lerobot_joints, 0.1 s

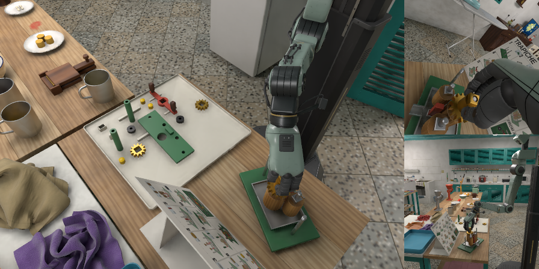R joints -29 6 102 15 -74 -23, 504 318 165, 0 2 -100, 60 80 1, 22, tips 21 36 148, 31 77 150, 8 77 150, -14 52 67. Torso joints 826. Base. Camera 885 490 823, -36 -50 -79, -81 58 0
{"j1.pos": -29.2, "j2.pos": 6.2, "j3.pos": 102.3, "j4.pos": 15.4, "j5.pos": -73.8, "j6.pos": -23.2, "grip.pos": 19, "thumb_x.pos": 20.6, "thumb_y.pos": 36.2, "thumb_z.pos": 148.3, "index_x.pos": 31.0, "index_y.pos": 76.9, "index_z.pos": 150.2, "middle_x.pos": 8.1, "middle_y.pos": 77.1, "middle_z.pos": 149.8, "ring_x.pos": -14.2, "ring_y.pos": 51.5, "ring_z.pos": 67.0, "t1.pos": 826.5, "forward.pos": 0.0, "left.pos": 0.0, "turn_left.pos": 0.0}

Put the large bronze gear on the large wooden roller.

{"j1.pos": -29.1, "j2.pos": 6.2, "j3.pos": 102.7, "j4.pos": 15.3, "j5.pos": -73.9, "j6.pos": -23.2, "grip.pos": 6, "thumb_x.pos": 22.5, "thumb_y.pos": 66.3, "thumb_z.pos": 137.3, "index_x.pos": 28.0, "index_y.pos": 59.9, "index_z.pos": 144.2, "middle_x.pos": 7.6, "middle_y.pos": 61.7, "middle_z.pos": 143.4, "ring_x.pos": -14.3, "ring_y.pos": 51.6, "ring_z.pos": 67.0, "t1.pos": 826.6, "forward.pos": -0.1, "left.pos": 0.0, "turn_left.pos": 0.0}
